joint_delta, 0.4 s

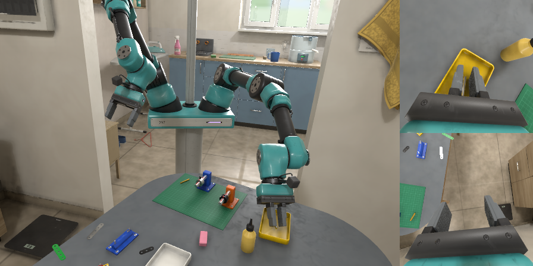R joints -2 30 101 102 -41 70, 646 -294 224, 50 -38 -78, -32 -92 24, 69. L joints 5 78 39 156 -20 3, 956 168 27, 69 -5 -72, -8 -100 0, 16. Camera 1518 -137 536, -91 12 -39, 12 99 4

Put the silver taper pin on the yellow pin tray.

L490449554478500528514
